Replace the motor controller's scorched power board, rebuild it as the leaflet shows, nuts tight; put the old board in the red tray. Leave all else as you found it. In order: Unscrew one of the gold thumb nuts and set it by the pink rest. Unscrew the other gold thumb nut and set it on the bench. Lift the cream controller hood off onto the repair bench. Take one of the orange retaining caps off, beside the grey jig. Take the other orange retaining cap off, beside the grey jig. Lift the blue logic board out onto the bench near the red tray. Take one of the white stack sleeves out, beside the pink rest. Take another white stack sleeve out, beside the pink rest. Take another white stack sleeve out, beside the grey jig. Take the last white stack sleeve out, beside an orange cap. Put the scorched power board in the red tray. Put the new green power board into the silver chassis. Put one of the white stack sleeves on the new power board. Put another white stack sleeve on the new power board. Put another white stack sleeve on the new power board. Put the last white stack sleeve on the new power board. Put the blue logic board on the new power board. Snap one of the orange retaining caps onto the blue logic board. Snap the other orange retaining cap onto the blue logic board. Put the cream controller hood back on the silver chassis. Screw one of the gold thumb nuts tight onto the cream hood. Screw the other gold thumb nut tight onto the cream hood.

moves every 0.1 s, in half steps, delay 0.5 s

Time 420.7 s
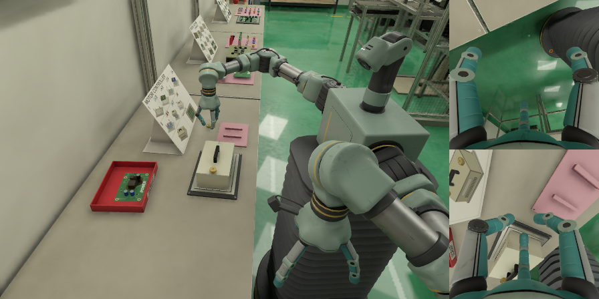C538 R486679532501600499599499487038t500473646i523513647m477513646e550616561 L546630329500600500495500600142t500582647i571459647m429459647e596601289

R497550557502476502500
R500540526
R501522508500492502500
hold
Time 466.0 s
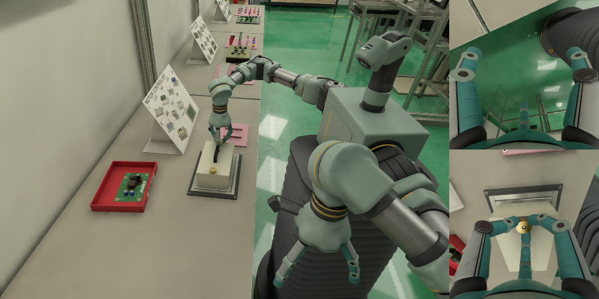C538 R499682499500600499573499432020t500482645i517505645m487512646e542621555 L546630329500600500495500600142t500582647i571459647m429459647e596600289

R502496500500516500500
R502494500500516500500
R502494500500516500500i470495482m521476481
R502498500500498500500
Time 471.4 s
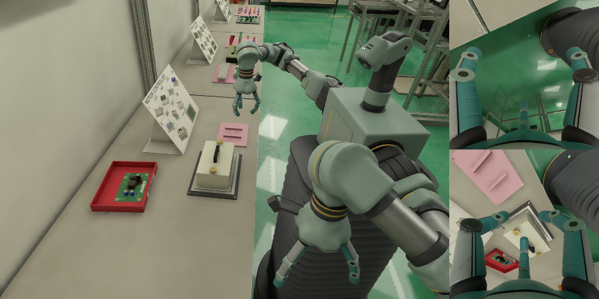C538 R523653516500600500531500405057t500463647i532518646m468519646e565612569 L546630329500600500495500600142t500582647i571459647m429459647e596600289

hold
hold
hold
hold
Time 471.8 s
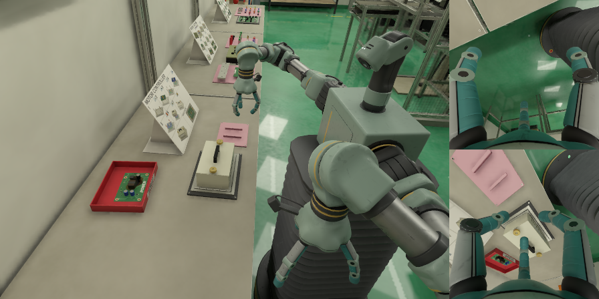C538 R523653516500600500531500405057t500463647i532518646m468519646e565612569 L546630329500600500495500600142t500582647i571459647m429459647e596600289

done
